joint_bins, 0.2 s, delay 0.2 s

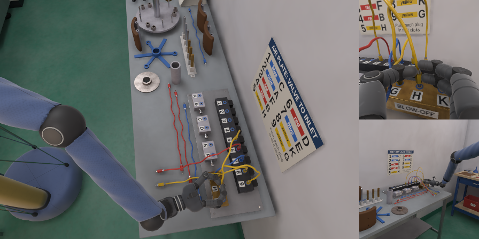R joints -21 71 -105 40 53 -64 -99, -33 -1266 86, 49 -87 -5, -87 -48 -8, 3, tips 0 -15 159, 15 6 161, -15 15 161. Torso joints 900. Base. Camera -252 -1130 1041, 46 7 -88, 13 -99 -1

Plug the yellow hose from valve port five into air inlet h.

128 127 128 127 127 128 129 0 128 128 128 128 128 128 128 128 128 128 128 128 128
